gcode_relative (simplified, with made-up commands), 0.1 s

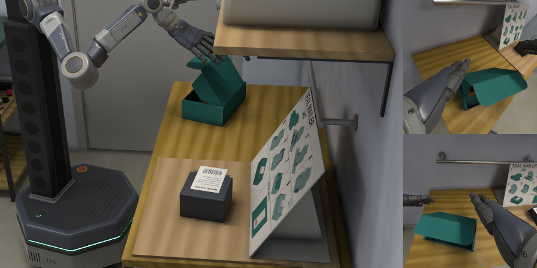R 575 -74 243, 3 50 -86, 98 -20 -8, 29, tips 56 104 74, 26 143 97, 4 153 102, -18 145 97, -40 123 85. L 596 109 187, -33 -65 -68, -94 16 31, 30, tips 56 -104 74, 27 -143 97, 4 -154 102, -18 -145 97, -39 -123 85. Base. Camera 1168 -1783 985, -28 82 -50, 95 32 1

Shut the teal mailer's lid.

T1 G91 G1 X3.2 Y5.7 Z1.0 A-3.9 B-0.3 C1.2 S28.7
T2 G91 G1 X6.9 Y-0.7 Z-3.9 A2.2 B-0.1 C-3.1 S29.8
